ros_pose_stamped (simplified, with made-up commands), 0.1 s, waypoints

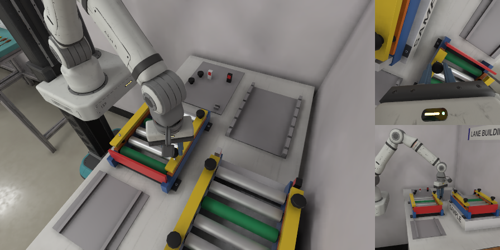R 589 -141 995, -1 1 -100, -78 -62 0, 28. Base. Camera 797 -386 1501, -34 53 -78, 86 51 -3
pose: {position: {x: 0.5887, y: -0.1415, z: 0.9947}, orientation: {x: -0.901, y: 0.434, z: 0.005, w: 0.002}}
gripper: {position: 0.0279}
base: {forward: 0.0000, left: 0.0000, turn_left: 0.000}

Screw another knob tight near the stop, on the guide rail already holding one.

pose: {position: {x: 0.5887, y: -0.1410, z: 0.9878}, orientation: {x: -0.904, y: 0.427, z: 0.003, w: -0.002}}
gripper: {position: 0.0008}
base: {forward: 0.0007, left: 0.0000, turn_left: 0.000}
